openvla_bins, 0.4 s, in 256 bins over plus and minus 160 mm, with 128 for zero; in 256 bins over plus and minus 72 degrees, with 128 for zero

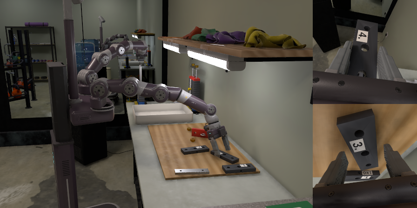R 349 245 1447, 30 95 -5, 81 -23 54, 70. L -136 -400 2366, -13 27 95, 99 -2 15, 50. Base. Camera 662, 0 -97 -26

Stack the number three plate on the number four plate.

128 136 130 128 128 127 190 128 157 135 128 128 127 107 128 128 128
